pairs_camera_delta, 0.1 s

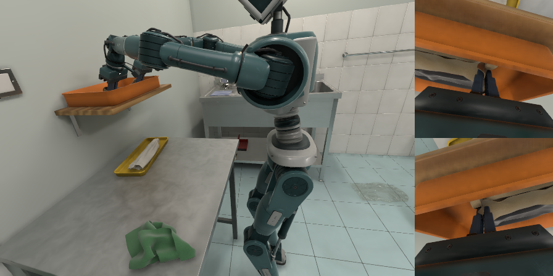R -358 -279 1003, -41 79 46, -25 38 -89, 4. L -412 -190 832, -38 74 55, -29 47 -83, 6. Base. Camera 1330, -10 -90 -42

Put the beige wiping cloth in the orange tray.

R: position x=+1 y=-1 z=+3 rotation rx=+0.0 ry=-0.1 rz=+0.0 grip=+40 | L: position x=-1 y=+2 z=-2 rotation rx=+0.0 ry=-0.1 rz=+0.0 grip=+40
